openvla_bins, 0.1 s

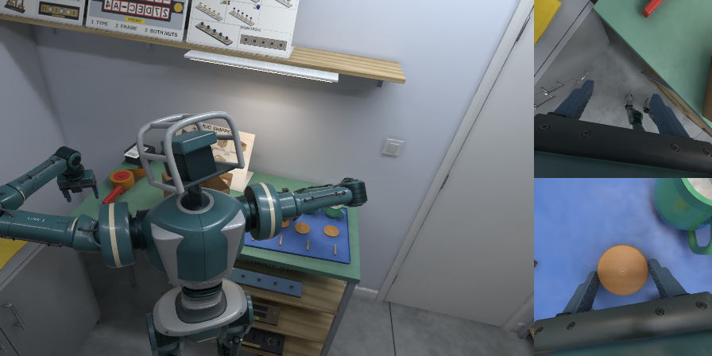R 75 201 1575, -33 60 73, 71 -36 61, 73. L -689 70 1271, -16 66 73, 94 -12 31, 83. Base. Camera 1104, 10 -80 -59

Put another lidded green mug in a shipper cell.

128 128 128 128 128 128 148 128 128 128 128 128 128 193 128 128 128
